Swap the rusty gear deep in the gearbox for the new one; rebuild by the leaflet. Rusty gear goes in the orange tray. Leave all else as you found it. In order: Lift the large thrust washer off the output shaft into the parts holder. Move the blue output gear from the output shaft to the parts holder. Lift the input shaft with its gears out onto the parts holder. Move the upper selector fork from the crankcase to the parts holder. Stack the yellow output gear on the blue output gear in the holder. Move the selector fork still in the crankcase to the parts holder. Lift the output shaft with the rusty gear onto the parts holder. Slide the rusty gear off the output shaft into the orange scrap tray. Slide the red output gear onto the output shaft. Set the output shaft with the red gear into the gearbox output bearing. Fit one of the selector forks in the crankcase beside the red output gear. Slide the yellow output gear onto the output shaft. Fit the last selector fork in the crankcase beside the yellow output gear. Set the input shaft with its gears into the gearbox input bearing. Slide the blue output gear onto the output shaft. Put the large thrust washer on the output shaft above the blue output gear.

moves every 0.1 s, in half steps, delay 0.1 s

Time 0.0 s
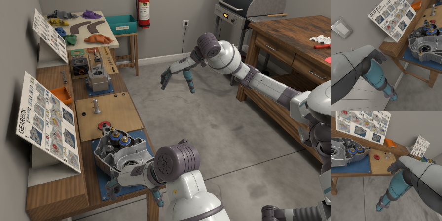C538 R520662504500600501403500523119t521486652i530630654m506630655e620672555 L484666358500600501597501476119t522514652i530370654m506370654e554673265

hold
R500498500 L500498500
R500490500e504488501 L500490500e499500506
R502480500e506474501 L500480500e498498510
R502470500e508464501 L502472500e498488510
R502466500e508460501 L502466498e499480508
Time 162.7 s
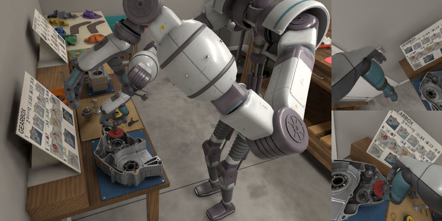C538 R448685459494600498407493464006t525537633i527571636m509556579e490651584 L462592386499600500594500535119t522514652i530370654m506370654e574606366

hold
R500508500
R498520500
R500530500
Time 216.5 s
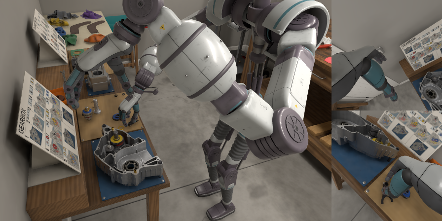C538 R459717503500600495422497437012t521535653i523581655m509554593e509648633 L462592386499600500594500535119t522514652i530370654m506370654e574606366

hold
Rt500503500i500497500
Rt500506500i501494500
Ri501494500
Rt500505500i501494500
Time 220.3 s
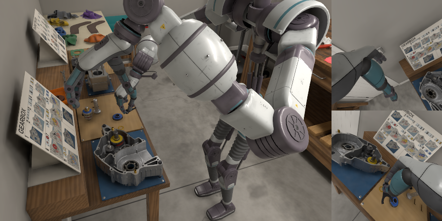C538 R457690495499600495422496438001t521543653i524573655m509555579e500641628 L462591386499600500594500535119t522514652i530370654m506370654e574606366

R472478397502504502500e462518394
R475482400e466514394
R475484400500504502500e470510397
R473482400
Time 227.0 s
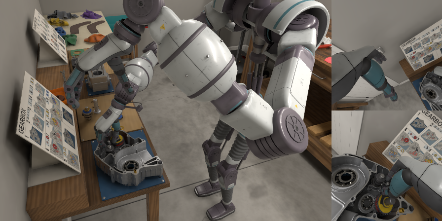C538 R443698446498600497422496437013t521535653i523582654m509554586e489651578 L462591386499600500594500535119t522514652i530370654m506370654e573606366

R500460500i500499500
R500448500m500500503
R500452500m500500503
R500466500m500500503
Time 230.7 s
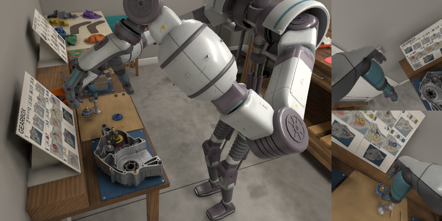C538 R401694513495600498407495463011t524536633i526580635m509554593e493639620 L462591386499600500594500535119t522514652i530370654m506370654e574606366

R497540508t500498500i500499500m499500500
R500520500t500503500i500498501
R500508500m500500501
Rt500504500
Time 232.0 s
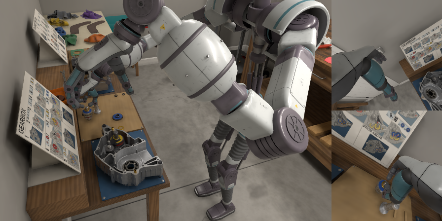C538 R400702513495600498407495464006t524539633i526577635m509554593e494642618 L462591386499600500594500535119t522514652i530370654m506370654e573606366

R502510500
R500510500
R500510500
R500510500
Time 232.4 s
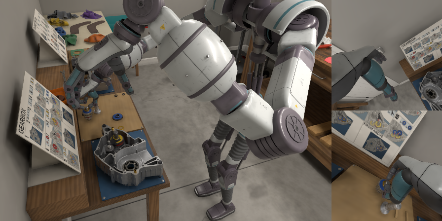C538 R400704513495600498407495464006t524539634i526577635m509554593e495643618 L462591386499600500594500535119t522514652i530370654m506370654e573606366

R500510500
R500510500
R500510500e498498500
R500500500
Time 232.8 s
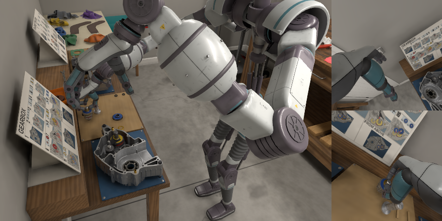C538 R400706513495600498407495464005t524540633i526577635m509554593e495643617 L462591386499600500594501535119t522514652i530370654m506370654e574606366

hold
hold
hold
Rt500499500
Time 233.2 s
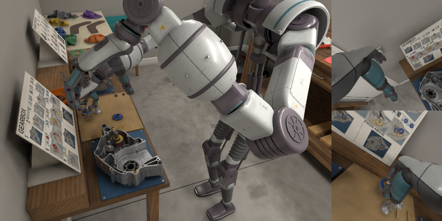C538 R400706513495600498407495464005t524540633i526577635m509554593e495642618 L462592386499600500594500535119t522514652i530370654m506370654e573606366

hold
Rt500499501
hold
R500502500t500501500i500498500
Rt500505500i500495500
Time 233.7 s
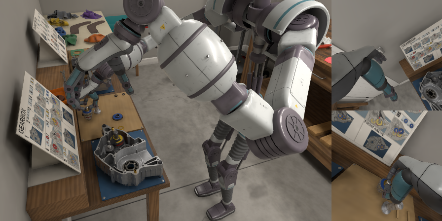C538 R400706513495600498407495464006t524539633i526577635m509554593e495642618 L462591386499600500594500535119t522514652i530370654m506370654e573606366

hold
Rt500499500i501495500
Rt501501499i501497499m500500499
Rt501506497i501494497m500500496
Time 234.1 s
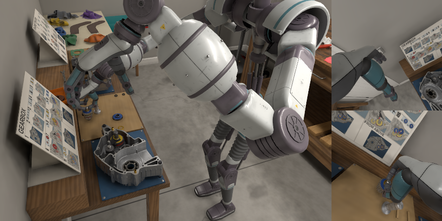C538 R400705513495600498407495464002t524541634i527574636m509554593e495642618 L462591386499600500594500535119t522514652i530370654m506370654e573606366

Rt501511495i501492495
Ri501492495m500500496
Rt502511495i502490495m500500496
Rm500500496
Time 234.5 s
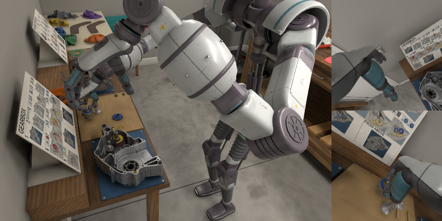C538 R400706513495600498407495464001t524542633i527573635m509554589e495643618 L462592386499600500594500535119t522514652i530370654m506370654e573606366

Rt501511496m500500496
Rm500500496
hold
Rm500500496
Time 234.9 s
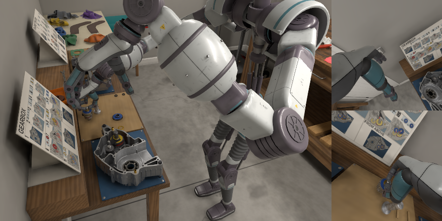C538 R400706513495600498407495464001t524542633i527574635m509555583e495643618 L462591386499600500594500535119t522514652i530370654m506370654e573606366

hold
hold
R500500500m500501499
hold
R498496500
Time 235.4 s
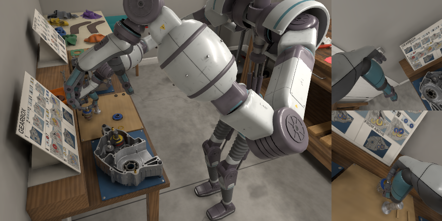C538 R400706513495600498407495464001t524543633i527574635m509555579e495643618 L462592386499600500594500535119t522514652i530370654m506370654e573606366

R498494500
R500490500
R500488500
R500488500
hold
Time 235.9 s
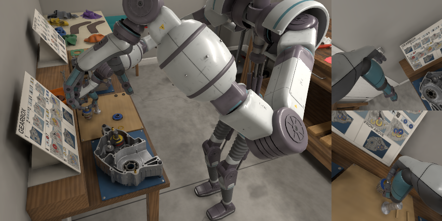C538 R400705513495600498407495464001t524543633i527574636m509555579e494642618 L462591386499600500594500535119t522514652i530370654m506370654e573606366

hold
hold
R500486498
R502472500
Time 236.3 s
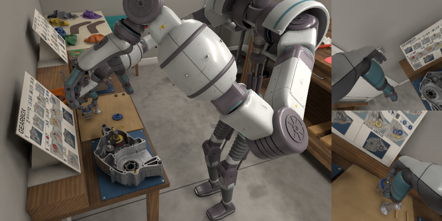C538 R400704513495600498407495464001t524543633i527574636m509555579e494642618 L462591386499600500594500535119t522514652i530370654m506370654e573606366

R502452500
R502442500
R500434500
R500430500
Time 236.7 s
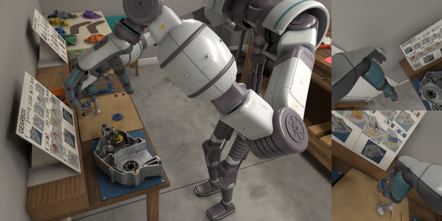C538 R400694513495600498407494464001t524543633i527574636m509555579e493639619 L462591386499600500594501535119t522514652i530370654m506370654e573606366

R502422498
R510416492
R527428472
R548450450
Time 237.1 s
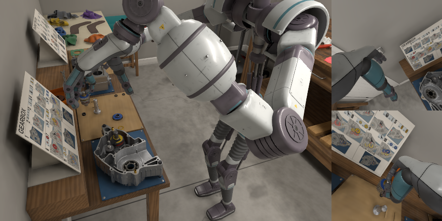C538 R402677511495600498407494464001t524543633i527574636m509555579e491634620 L462591386499600500594500535119t522514652i530370654m506370654e573606366

R563474432e489506472
R570484425e490512466
R575492424e493518460
R575496422500498500500e494522454
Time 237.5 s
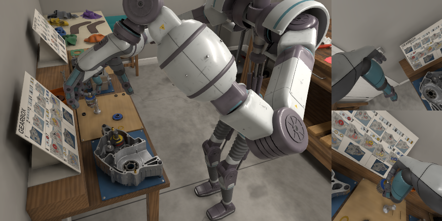C538 R415674498495600498407494464001t524543633i527574636m509555579e489635615 L462592386499600500594500535119t522514652i530370654m506370654e573606366

R575494424e493520450
R575494424e494520446
R575494422e493522440
R573494422e493522436
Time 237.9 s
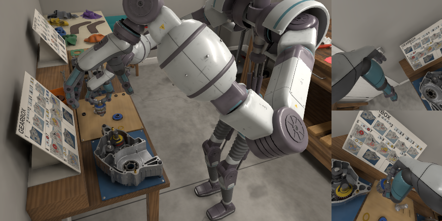C538 R432673480494600498407494464001t524543633i527574636m509555579e488641602 L462591386499600500594500535119t522514652i530370654m506370654e573606366

R575496422e496520434
R575494424e496518432
R575492424e499518429
R574498428e501520427
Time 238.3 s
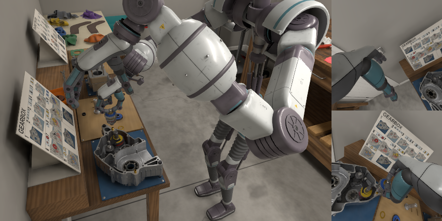C538 R448673464494600498407494464001t524543633i527574636m509555579e487646588 L462592386500600500594500535119t522514652i530370654m506370654e573606366

R565504434e504518436
R553514444e508518447
R537532462500500502500e512520466
R524544478e515522482
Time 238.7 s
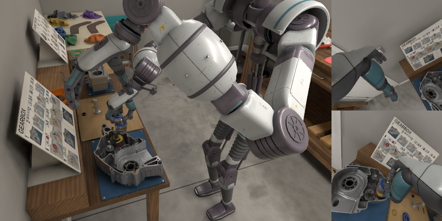C538 R459676452494600498407494464001t524543633i527574636m509555579e489650576 L462592386499600500594500535119t522514652i530370654m506370654e574606366

R510540490e513518496
R503528496e508512501
R500512500t503510495e504504503
hold
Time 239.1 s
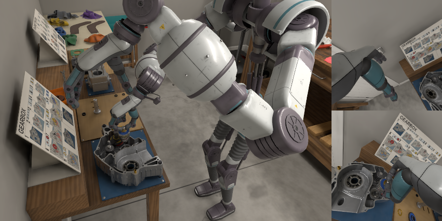C538 R460684451494600498407493463001t524543633i527574636m509555579e491653576 L462592386499600500594500535119t522514652i530370654m506370654e573606366

hold
hold
R502498502
hold
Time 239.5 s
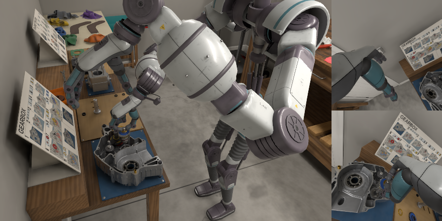C538 R460683451494600497407493463001t525543633i527573636m509555579e491653576 L462592386499600500594500535119t522514652i530370654m506370654e574606366

R502496502
R502496502
hold
hold
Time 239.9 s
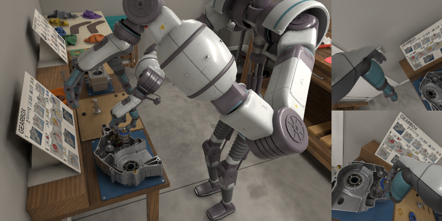C538 R461684451494600497407493463001t525543633i527573636m509555579e491653576 L462592386499600500594500535119t522514652i530370654m506370654e574606366

R500508500506500501500
R500520502510500502500
R500530500
R500532500
R502530500
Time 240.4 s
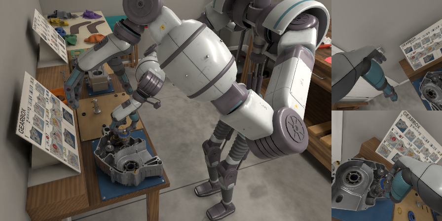C538 R460688451493600502407494463001t525543633i527573636m509555579e491654575 L462592386499600500594500535119t522514652i530370654m506370654e573606366

R502526502
R502514500
hold
hold
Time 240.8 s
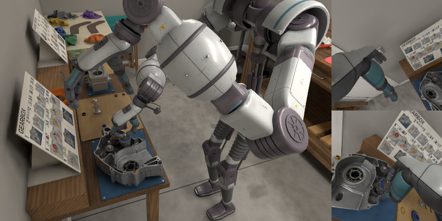C538 R460694452493600502407494463001t525543633i527573636m509555579e493656575 L462591386499600500594500535119t522514652i530370654m506370654e573606366

R500496500
hold
hold
R500494500
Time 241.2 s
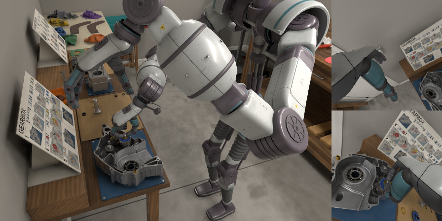C538 R460694451493600502407494463001t525543633i527573636m509555579e493656575 L462592386499600500594500535119t522514652i530370654m506370654e574606366

hold
R498494498
Re494494499
R500496500
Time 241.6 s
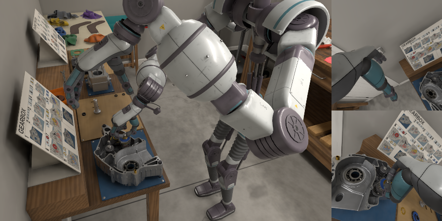C538 R460693451493600502407494463001t525543633i527573636m509555579e493656575 L462592386499600500594500535119t522514652i530370654m506370654e573606366

hold
hold
hold
R502498500502500502500
R502500500
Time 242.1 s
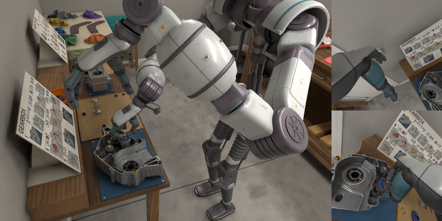C538 R460694451493600502407494463001t525543633i527573636m509555579e493656575 L462591386499600500594500535119t522514652i530370654m506370654e573606366

R502500498502500500500
hold
R500496500
hold
